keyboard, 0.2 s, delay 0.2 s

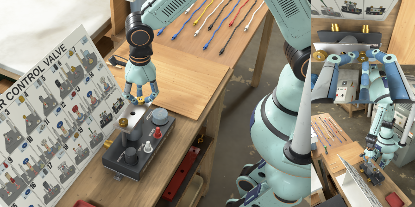R -37 906 930, 0 100 -1, 82 0 57, 20, tips 0 -19 146, 17 6 146, -11 13 146. Base. Camera 1067, 1 71 71, 100 -1 0

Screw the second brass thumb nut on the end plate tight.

> x16 index -1 3 0 middle -1 -3 -1
